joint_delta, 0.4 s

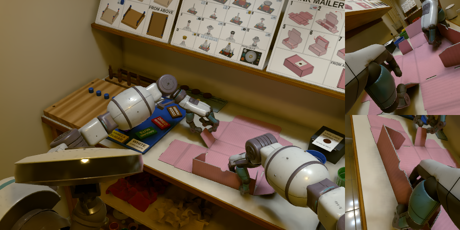R joints 135 46 -106 102 90 -52 9, 766 -124 827, -10 -12 -99, 67 73 -15, 26, tips 25 26 133, 25 90 135, 8 54 93. L joints 103 30 -48 67 102 -71 -52, 920 101 879, 7 -30 -95, -23 92 -31, 10, tips 25 -39 130, 26 -84 135, 8 -54 92. Torso joints 282. Base. Camera -222 -469 1852, 69 44 -57, 54 -84 0

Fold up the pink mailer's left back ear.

R492484491480513482477499t495504497i499510507m500500499 L484509502483492487469505t500505503i500500500m500500500
